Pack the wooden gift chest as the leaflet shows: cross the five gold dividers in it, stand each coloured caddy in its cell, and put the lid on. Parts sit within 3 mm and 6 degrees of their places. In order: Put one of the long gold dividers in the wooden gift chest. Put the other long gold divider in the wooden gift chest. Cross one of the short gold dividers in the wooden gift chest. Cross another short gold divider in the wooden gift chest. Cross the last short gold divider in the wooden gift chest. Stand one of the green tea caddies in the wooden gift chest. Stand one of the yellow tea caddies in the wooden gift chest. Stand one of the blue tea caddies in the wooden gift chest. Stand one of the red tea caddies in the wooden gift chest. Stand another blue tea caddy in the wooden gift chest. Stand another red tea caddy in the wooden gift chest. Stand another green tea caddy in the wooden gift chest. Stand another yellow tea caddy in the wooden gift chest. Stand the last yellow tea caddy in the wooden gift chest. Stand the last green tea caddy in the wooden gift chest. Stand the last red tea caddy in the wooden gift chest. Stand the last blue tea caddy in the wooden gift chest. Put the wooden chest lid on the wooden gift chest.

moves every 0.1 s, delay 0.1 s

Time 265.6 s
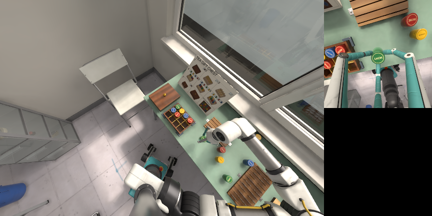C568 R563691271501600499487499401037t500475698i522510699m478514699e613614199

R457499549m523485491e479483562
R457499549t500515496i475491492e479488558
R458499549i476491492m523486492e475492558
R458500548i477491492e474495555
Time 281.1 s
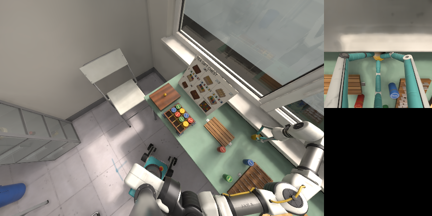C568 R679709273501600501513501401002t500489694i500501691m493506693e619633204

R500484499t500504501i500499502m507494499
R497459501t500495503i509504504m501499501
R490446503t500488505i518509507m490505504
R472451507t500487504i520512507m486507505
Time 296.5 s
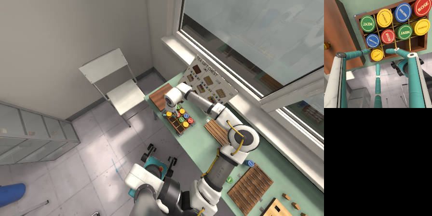C568 R511700315500600500486500401055t500466700i530518700m471517700e576607257

R538485454e541488457
R542495449e544495454
R544499447e545500450
R544499447e543502447
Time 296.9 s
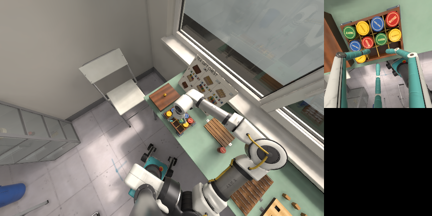C568 R525697299500600501486501401055t500466700i530518700m471517700e590603242

R543499446e541505444
R543499447e540508440
R543499446e537512437
R543499447e534515434
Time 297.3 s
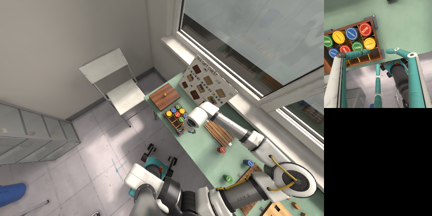C568 R540697282500600501487501401055t500466700i530518700m471517700e604605222

R543499447e530518431
R543499447e526521427
R543499447e522525424
R544499447
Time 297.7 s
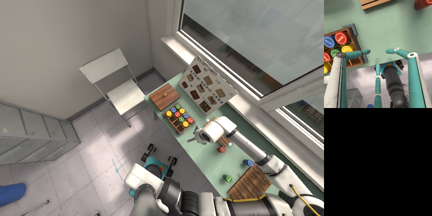C568 R555697264500600501487501401055t500466700i530518700m471517700e613612197

R544499447
R543499446
R543499447
R543499447
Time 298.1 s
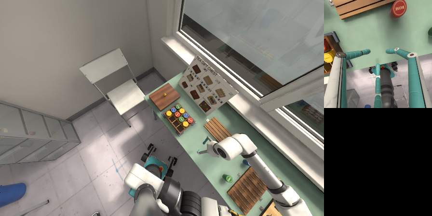C568 R570698246499600501486501401055t500466700i530518700m471517700e616626170

R543499447
R543499447
R543498447
R544499447
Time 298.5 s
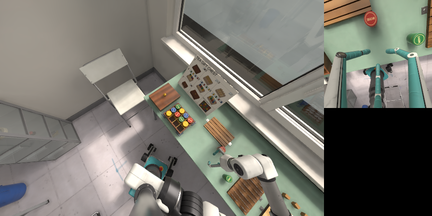C568 R585698229499600501487501401055t500466700i530518700m471517700e610646146

R544500447e466542446
R543504448e463528448
R541507451e463514452
R534509459e468505460
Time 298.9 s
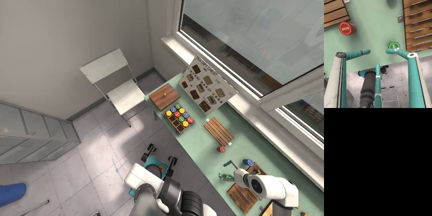C568 R600699212499600501487501401055t500466700i530518700m471517700e598658128

R525508469e474500471
R514505481e484498483
hold
hold
